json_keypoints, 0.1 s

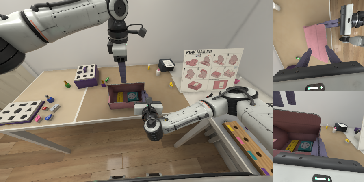R 516 -69 911, 96 2 -30, 1 -100 -4, 2. L 525 40 1040, 6 1 -100, -100 -6 -6, 64. Base. Head -3 47. Camera 150 -5 1322, 68 -4 -73, -5 -100 0
{"right": {"points": [401.4, -71.0, 946.5, 516.0, -58.2, 911.4, 516.1, -80.1, 910.6]}, "left": {"points": [518.2, 38.7, 1159.4, 482.9, 37.4, 1037.2, 566.8, 42.2, 1042.0]}, "base": [0.0, 0.0, 0.000], "head": [-0.054, 0.819]}

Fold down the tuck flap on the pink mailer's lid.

{"right": {"points": [401.6, -70.8, 946.3, 516.2, -58.9, 911.2, 516.3, -78.9, 910.4]}, "left": {"points": [511.5, 33.2, 1132.3, 478.3, 32.4, 1009.5, 562.3, 35.7, 1015.7]}, "base": [0.1, 0.0, 0.000], "head": [-0.052, 0.820]}
